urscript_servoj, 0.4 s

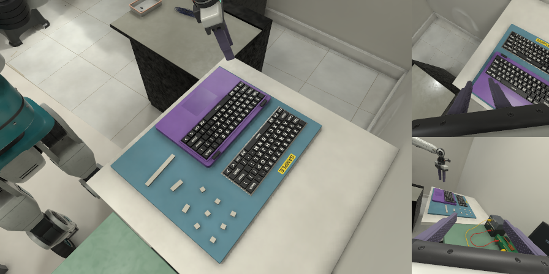R joints 6 29 28 129 -85 80 -49, 432 -206 1117, 54 82 -19, 83 -48 29, 128. L joints 69 97 -65 100 -101 80 45, 401 607 998, 26 22 -94, 65 -76 0, 45. Torso joints 380. Base. Camera 747 79 1559, -33 39 -86, 79 62 -2
servoj([0.1020, 0.4979, 0.4841, 2.2434, -1.4760, 1.4023, -0.8631]) # right
rq_move(0) # right
servoj([1.2095, 1.6904, -1.1312, 1.7503, -1.7615, 1.3972, 0.7847]) # left
rq_move(165) # left
set_torso([0.380])
set_base([0.000, 0.000, 0.0000])

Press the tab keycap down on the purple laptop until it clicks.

servoj([0.1058, 0.5008, 0.4834, 2.2442, -1.4760, 1.4023, -0.8577]) # right
servoj([1.2590, 1.7922, -1.1621, 1.7830, -1.6492, 1.3547, 0.5192]) # left
set_torso([0.379])
set_base([0.000, 0.000, -0.0001])
